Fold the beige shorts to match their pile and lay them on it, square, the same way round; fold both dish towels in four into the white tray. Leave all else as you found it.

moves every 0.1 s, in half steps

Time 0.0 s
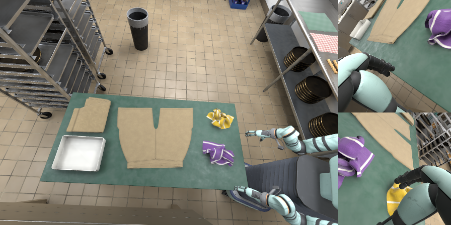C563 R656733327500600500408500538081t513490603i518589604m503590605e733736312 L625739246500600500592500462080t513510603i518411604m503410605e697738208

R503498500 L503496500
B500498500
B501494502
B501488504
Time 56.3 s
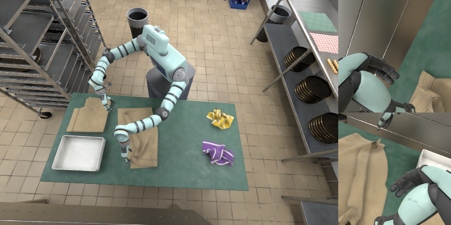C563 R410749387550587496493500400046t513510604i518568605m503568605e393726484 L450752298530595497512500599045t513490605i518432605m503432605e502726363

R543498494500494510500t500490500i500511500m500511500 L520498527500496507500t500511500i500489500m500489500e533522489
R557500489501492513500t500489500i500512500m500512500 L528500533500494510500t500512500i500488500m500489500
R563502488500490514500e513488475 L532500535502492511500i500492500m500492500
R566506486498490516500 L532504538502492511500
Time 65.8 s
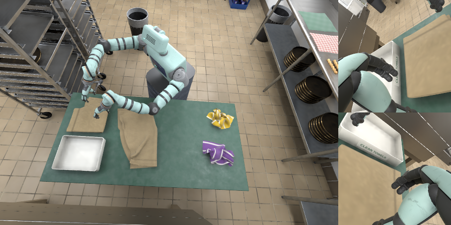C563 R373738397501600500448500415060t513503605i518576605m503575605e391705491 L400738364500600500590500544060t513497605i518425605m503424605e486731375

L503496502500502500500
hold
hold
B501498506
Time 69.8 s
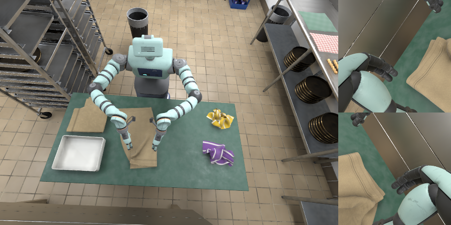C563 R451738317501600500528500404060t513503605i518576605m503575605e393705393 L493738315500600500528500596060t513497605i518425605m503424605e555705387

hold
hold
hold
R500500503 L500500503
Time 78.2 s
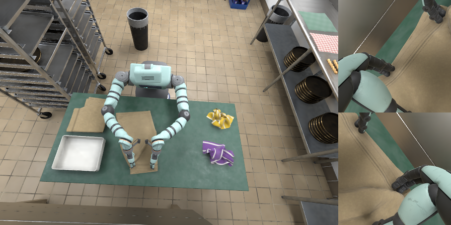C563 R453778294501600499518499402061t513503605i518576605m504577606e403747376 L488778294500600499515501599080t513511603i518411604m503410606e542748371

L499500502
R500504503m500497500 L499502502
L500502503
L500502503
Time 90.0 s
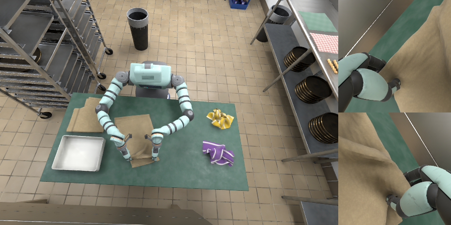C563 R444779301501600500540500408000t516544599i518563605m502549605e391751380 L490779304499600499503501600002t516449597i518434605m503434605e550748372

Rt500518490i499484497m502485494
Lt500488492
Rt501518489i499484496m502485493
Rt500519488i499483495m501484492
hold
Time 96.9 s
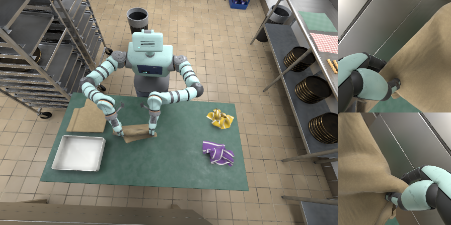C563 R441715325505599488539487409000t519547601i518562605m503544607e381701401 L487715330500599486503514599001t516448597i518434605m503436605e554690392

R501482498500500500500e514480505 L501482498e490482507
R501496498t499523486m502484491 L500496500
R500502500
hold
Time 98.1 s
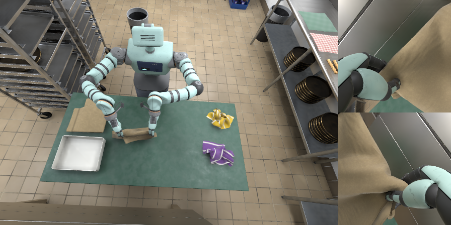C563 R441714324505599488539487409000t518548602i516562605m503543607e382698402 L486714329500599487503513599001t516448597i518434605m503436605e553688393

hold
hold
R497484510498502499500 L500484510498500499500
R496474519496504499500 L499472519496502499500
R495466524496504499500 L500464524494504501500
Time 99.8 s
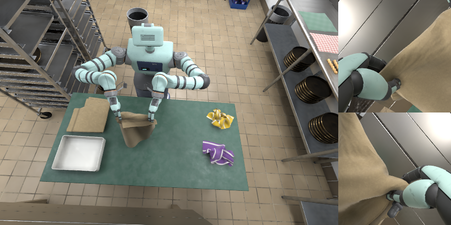C563 R443689341507595469522469408000t517550601i517563605m504528599e375685410 L487688340494595469520531593001t517449598i518434605m503437605e561679398

R521470522496514499500 L512472494495518504500
R525472520496516499500 L517472490498520503500i499521495
R529472518496516499500 L521472488496520502500
R533472516494516501500 L524474483496520502500t500485490
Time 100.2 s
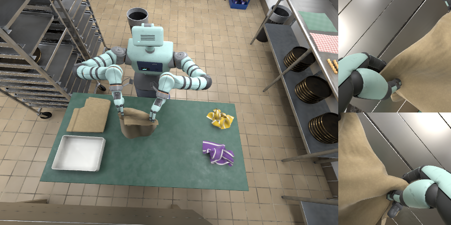C563 R447684345504594466512466407000t517550601i517563605m504528599e380679409 L489683338488594468531534589001t517449598i517434605m503437604e565681399

R537474514496514502500 L527474480496520502500
R539474511497514500500 L530476475495518504500
R540476509496514499500 L531478473495518504500
R541480507496514499500 L534482470496518502500
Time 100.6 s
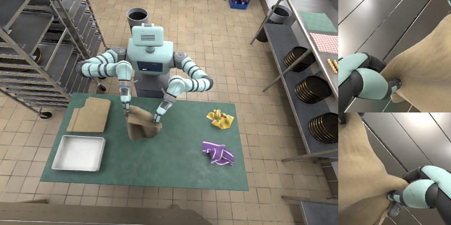C563 R456678347499593463500463407000t517550601i517563606m504528599e389672407 L496677331481593468544537582000t517449598i516434605m503438604e568684399

R540482506496514499500 L535482468496516502500m501508498
R541484505496514499500 L533486467496516502500
R541486505496512499500 L530486468494516501500
R539488503497510500500 L532488466496514499500
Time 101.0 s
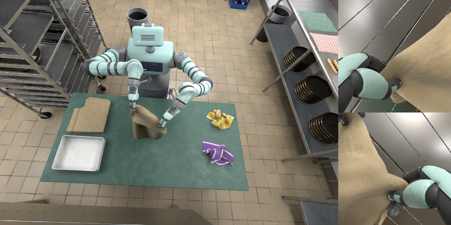C563 R465676347495592461491460409000t516550601i517563606m504528599e400667405 L504675323476592468554540574000t518449598i516435605m503438605e567687398

R538490502497510500500 L530490465497512500500t499484490
R536492501496510499500 L526492467497512500500
R532494500496510499500 L526494470497510500500
R529494501497508500500 L525494471496508502500t499483489i500522494m501509497
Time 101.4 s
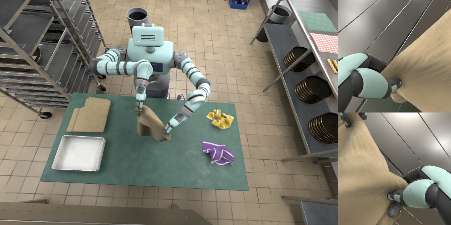C563 R473675346492591459484458411000t517551601i518564606m504528599e410663405 L510674315472591470561541568000t518449599i517434605m503438605e563687396

R524494500497506500500 L521494473496506502500
R513496502498504499500 L512496487497504500500
L504496498498500499500
Lt498482489
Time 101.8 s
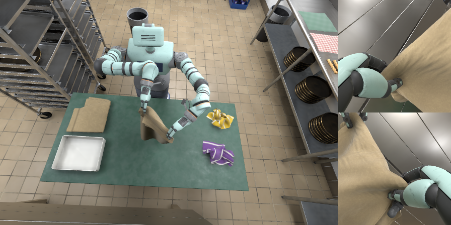C563 R478675346491591459481458412000t516552600i519565606m504528599e416663405 L513674311470590470563543564000t519449599i517434605m504438605e560686395

hold
hold
hold
Lt498482488m500510497
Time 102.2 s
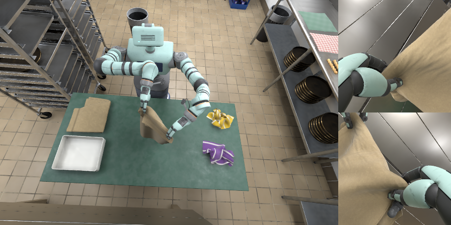C563 R478675346491591458481457412000t516552600i519565606m504528599e416663405 L513674311470591470564543564000t519449600i517434605m504438605e560686395

hold
hold
Li500523494
Lt498481488
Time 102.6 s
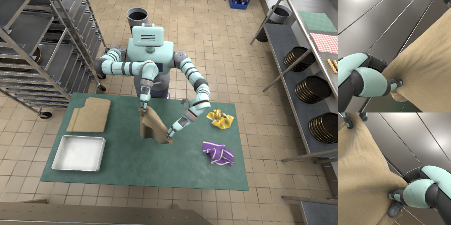C563 R478675346491591458481457412000t516552600i519565606m504528599e416663405 L513674311470591470564543564000t519449600i517434606m503438605e560686395

hold
hold
Lt498480487i499524494m500511497
Li499524493
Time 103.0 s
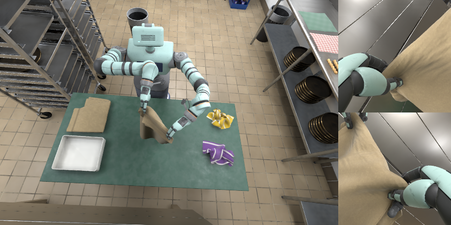C563 R478675346491591458481457412000t516552600i519565606m504528599e416663405 L513674311470591470563542565000t519449600i518434606m503438605e560686395

hold
Li499525493
Lm501511496
Lt499479486
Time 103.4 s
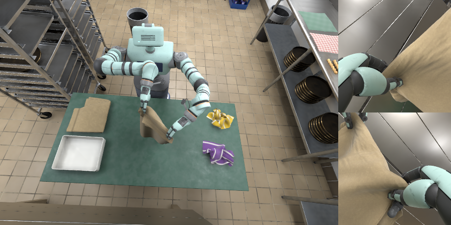C563 R478675346491591458481457412000t516552600i519565606m504528599e416663405 L513674311470591470563543565000t519449601i517434606m503439605e560686395

hold
hold
hold
hold
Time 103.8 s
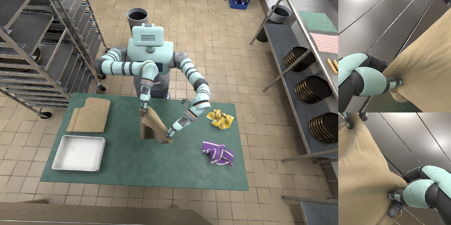C563 R478675346491591458481457412000t516552600i519565606m504528599e416663405 L513674311470591470564543564000t519449600i517434606m503439605e560686395

hold
hold
hold
hold
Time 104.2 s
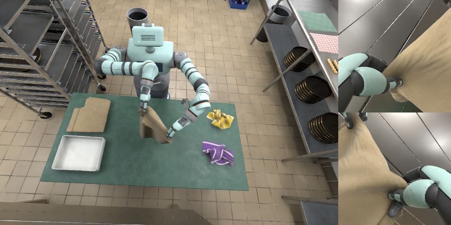C563 R478675346491591458481457412000t516552600i519565606m504528599e416663405 L513674311470591470564543564000t519449600i517434606m503439605e560686395

hold
hold
hold
hold
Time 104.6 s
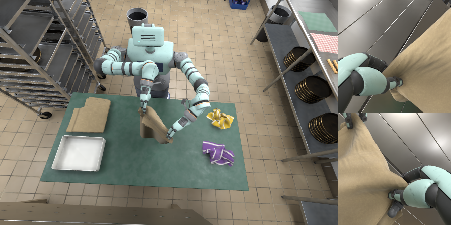C563 R478675346491591458481457412000t516552600i519565606m504528599e416663405 L513674311470591470564543564000t519449600i517434606m503439605e560686395

hold
hold
hold
hold
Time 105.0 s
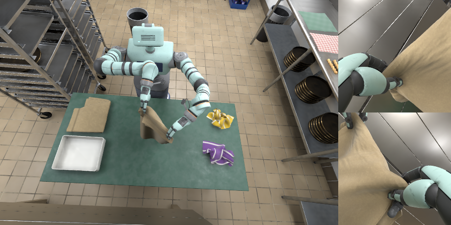C563 R478675346491591458481457412000t516552600i519565606m504528599e416663405 L513674311470591470564543564000t519449600i517434606m503439605e560686395

hold
hold
hold
hold
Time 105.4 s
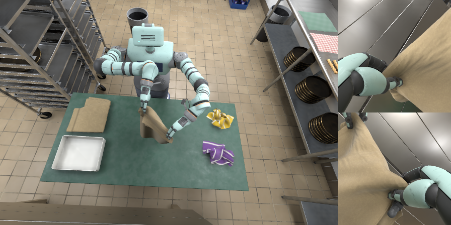C563 R478675346491591458481457412000t516552600i519565606m504528599e416663405 L513674311470591470564543564000t519449600i517434606m503439605e560686395

R495496504501502496500 L500490503498498499500
R498498503500506493500 L500484503498498496500
R499498502500510490500 L500478503496498495500
R499498502499510487500 L500474503496498495500
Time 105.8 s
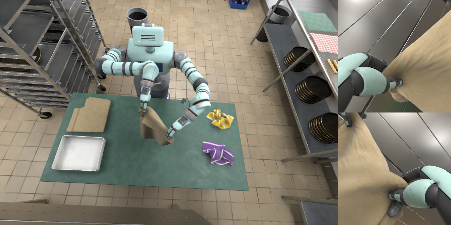C563 R478675345493591459477458412000t516552600i519565606m504528599e417662405 L513672311472591469564542564000t519449600i517434606m503439605e558684395

R500500500499510487500 L500472503495498494500
R500500500499512487500 L499472502495498494500
R499498502501510488500 L499476502496496495500
R499498502500508490500 L499480504496496495500
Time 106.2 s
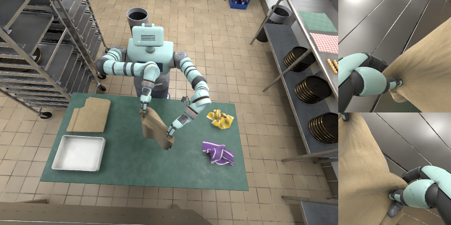C563 R479675344499591459465461415000t516552600i519565606m504528599e418662405 L513667311476591466566541563000t519449601i517434606m503439605e555680396

L499486504
hold
R495498504501500498500
hold
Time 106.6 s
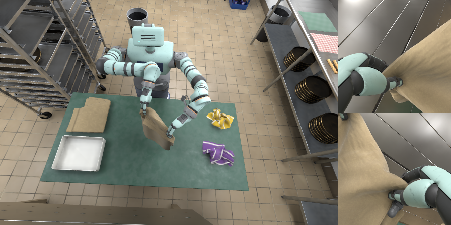C563 R480675344501591459462462415000t516552600i519565606m504528599e419662405 L513666311478591465567541563000t519449601i517434606m503439605e554679396

hold
hold
hold
hold
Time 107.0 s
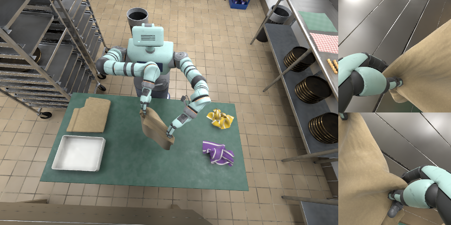C563 R480675344501591459462462415000t516552600i519565606m504528599e419662405 L513666311478591465567541563000t519449601i517434606m503439605e554679396

hold
hold
hold
hold
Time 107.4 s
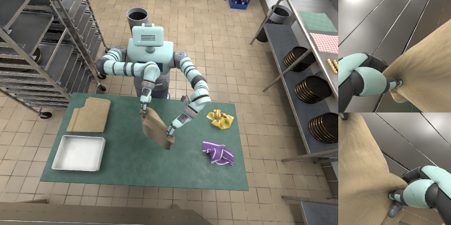C563 R480675344501591459462462415000t516552600i519565606m504528599e419662405 L513666311478591465567541563000t519449601i517434606m503439605e554679396

hold
hold
hold
hold
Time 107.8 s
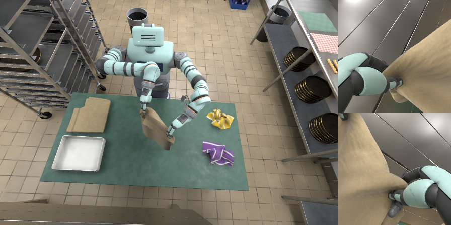C563 R480675344501591459462462415000t516552600i519565606m504528599e419662405 L513666311478591465567541563000t519449601i517434606m503439605e554679396

hold
hold
hold
hold
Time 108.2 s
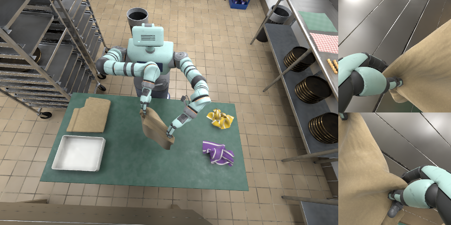C563 R480675344501591459462462415000t516552600i519565606m504528599e419662405 L513666311478591465567541563000t519449601i517434606m503439605e554679396

hold
B500499497
B501497488
B501494477
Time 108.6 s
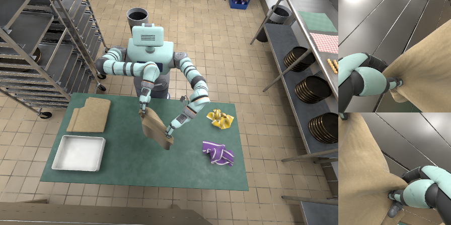C563 R478675344500591459461462416000t516552600i519565606m504528599e417662406 L510666310477591465568541561000t519449601i517434606m503439605e552679394

B502491466
B502488457
R489498505 B503486448
B503484440
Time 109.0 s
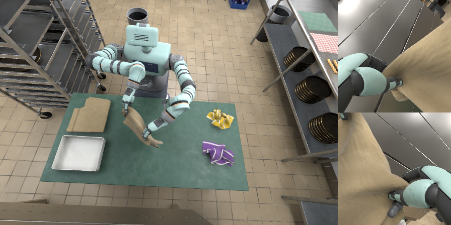C563 R453675345495591459451462422000t516552600i519565606m504528599e401662414 L481666307473591468575541552000t519449601i517434606m503439605e534679385

B503482434
B503481429
B503480425
Rt502519487 B503479423
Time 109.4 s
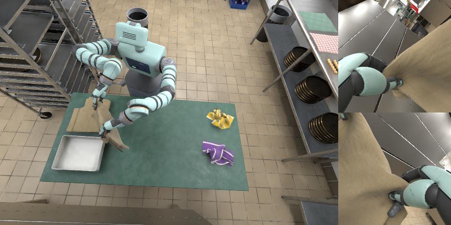C563 R415675352486591461435462434000t515552600i519565606m504528599e379662431 L434666309467591475584540535000t519449601i517434606m503439605e503679374

B503479422
B503480423
B503480425
B503481430
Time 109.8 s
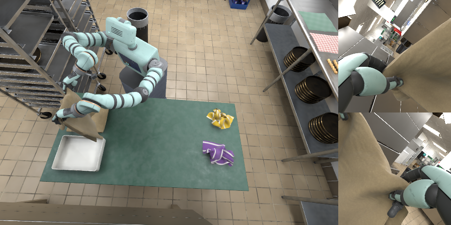C563 R379675368479591465423462449000t515553600i519565606m504528599e359662456 L389666322462591482590540517000t520449601i517435606m503440605e466679371

B503483436
B502485443
L507494500 B502487450
B502489460
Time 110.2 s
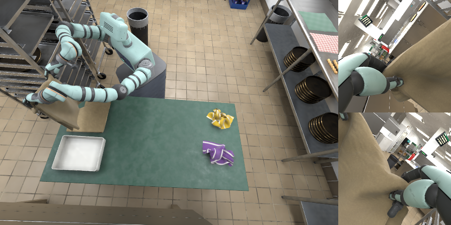C563 R348675391472591470414462466000t514553600i519565606m504528599e348662477 L348666343460591490591540498000t520449601i517435606m503440605e438679375

B502492470
B501495480
hold
hold
